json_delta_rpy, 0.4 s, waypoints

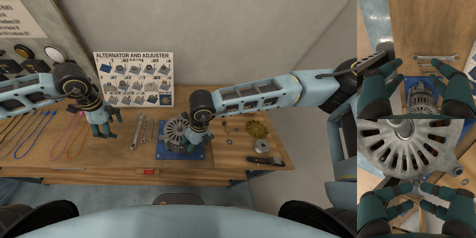R 328 -70 110, -7 -5 -100, 55 -84 0, 10, tips 19 -13 109, 19 13 109, -19 13 109, -19 -13 109. L 379 260 164, 1 0 -100, 100 0 1, 55, tips 19 35 132, 19 -36 131, -19 -35 131, -19 35 131. Base. Head 0 54. Camera 126 1 578, 58 0 -81, 0 -100 0

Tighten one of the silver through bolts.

{"right": {"position": {"x": 19.1, "y": -9.8, "z": 0.4}, "rotation": {"roll": 0.0, "pitch": 0.1, "yaw": 62.0}, "thumb": {"thumb_x": 0.0, "thumb_y": -0.1, "thumb_z": -0.1}, "index": {"index_x": 0.0, "index_y": -0.1, "index_z": 0.1}, "middle": {"middle_x": 0.0, "middle_y": -0.3, "middle_z": 0.2}, "ring": {"ring_x": 0.0, "ring_y": -0.2, "ring_z": 0.1}}, "left": {"position": {"x": -0.1, "y": -0.1, "z": -0.1}, "thumb": {"thumb_x": 0.0, "thumb_y": 0.6, "thumb_z": -0.1}, "index": {"index_x": 0.0, "index_y": 0.1, "index_z": 0.1}, "middle": {"middle_x": 0.0, "middle_y": 0.1, "middle_z": 0.3}, "ring": {"ring_x": 0.0, "ring_y": -0.3, "ring_z": 0.1}}, "base": {"forward": -0.1, "left": 0.1, "turn_left": 0.0}, "head": {"pan": -0.1, "tilt": 0.0}}
